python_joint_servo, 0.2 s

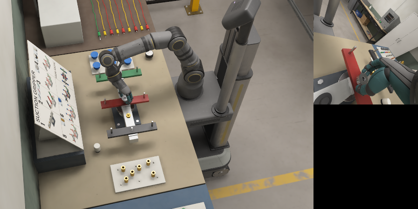R joints 6 18 13 83 30 94 -113, 420 124 942, 1 0 -100, -48 88 0, 34, tips 12 16 104, 20 63 106, 6 62 106. Torso joints 390. Base. Camera 602 1211 2491, -17 -54 -82, -97 23 5
arm.servo_j([0.098, 0.307, 0.230, 1.443, 0.528, 1.638, -1.970])
arm.gripper.move(0.034)
arm.move_thumb(0.012, 0.016, 0.104)
arm.move_index(0.020, 0.063, 0.106)
arm.move_middle(0.006, 0.062, 0.106)
torso.move(0.390)
base.move(0.000, 0.000, 0.000)

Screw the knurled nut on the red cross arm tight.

arm.servo_j([0.042, 0.485, 0.300, 1.206, 0.355, 1.899, -2.252])
arm.gripper.move(0.024)
arm.move_thumb(0.012, 0.020, 0.104)
arm.move_index(0.020, 0.057, 0.106)
arm.move_middle(0.006, 0.056, 0.106)
